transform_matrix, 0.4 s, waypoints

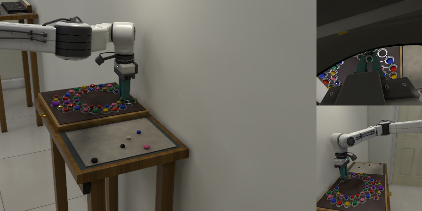R 904 -73 54, 0 0 -100, -30 -96 0, 18. Base. Camera 108 -1163 600, 61 69 -40, 76 -65 4
matrix: 0.955 -0.296 0.000 0.904 -0.296 -0.955 0.001 -0.073 0.000 -0.001 -1.000 0.054; gripper: 0.018
base: 0.000 0.000 0.000

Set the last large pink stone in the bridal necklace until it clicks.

matrix: 0.955 -0.297 -0.001 0.851 -0.297 -0.955 0.001 -0.204 -0.002 0.000 -1.000 0.069; gripper: 0.026
